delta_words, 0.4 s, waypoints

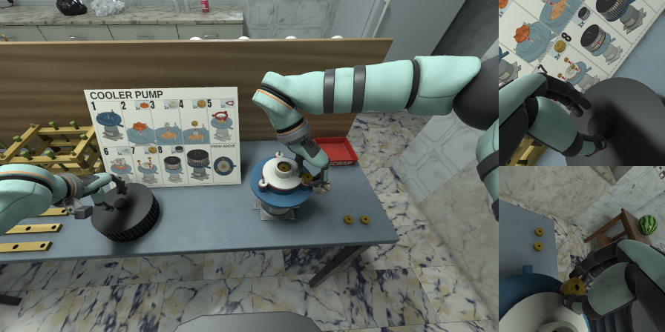R 138 372 287, 0 100 1, 80 0 -60, 16, tips 12 25 104, 21 54 106, 5 53 105. L -340 451 273, 1 100 0, -12 0 -99, 36, tips 13 -15 105, 20 -63 106, 5 -63 105. Base. Head -2 41. Camera 550, 1 76 65, 100 -1 0

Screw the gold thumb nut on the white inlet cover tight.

R away 1 cw 51 close 15t504514496i498490497m500495498 L right 0t500500500i500500500m500499500
